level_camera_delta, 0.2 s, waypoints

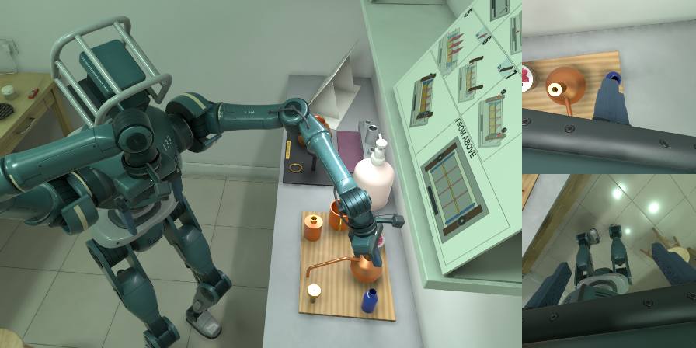R -225 630 567, 0 100 0, -66 0 -75, 110. L 301 912 636, 38 91 -18, -43 0 -90, 0. Base. Camera 1117, -1 68 73, 100 1 0

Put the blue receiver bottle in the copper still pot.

R500500500 L500499500 B500500500
